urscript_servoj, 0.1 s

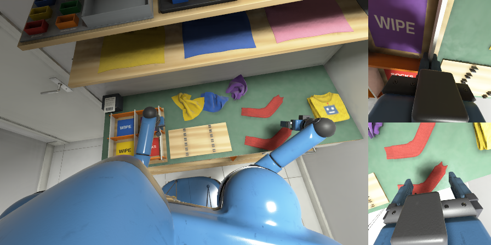R joints 62 18 102 20 -103 -44, 384 -621 184, 42 -7 -91, -17 -98 0, 94. L joints -14 16 83 0 -98 15, 521 102 39, 1 0 -100, 0 -100 0, 10. Torso joints 706. Base. Camera 112 -122 1044, 39 6 -92, -10 -99 -11
servoj([1.0755, 0.3200, 1.7804, 0.3489, -1.8019, -0.7687]) # right
rq_move(0) # right
servoj([-0.2514, 0.2767, 1.4450, 0.0018, -1.7154, 0.2541]) # left
rq_move(229) # left
set_torso([0.706])
set_base([0.000, 0.000, 0.0000])

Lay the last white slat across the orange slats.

servoj([1.0739, 0.3206, 1.7788, 0.3477, -1.8010, -0.7679]) # right
servoj([-0.2508, 0.2794, 1.4263, 0.0023, -1.7009, 0.2537]) # left
rq_move(255) # left
